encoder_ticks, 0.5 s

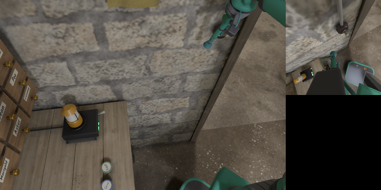R joints 41 -1 1 92 -20 76 2, 471 -356 445, 31 -26 -91, -88 -44 -18, 40. Torso joints 569. Camera 297 279 929, 37 -47 -80, -79 -61 -1
2518,2035,2063,3090,1817,2911,2076,40,569

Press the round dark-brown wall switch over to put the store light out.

2638,2094,2040,2997,1827,2958,1935,40,568
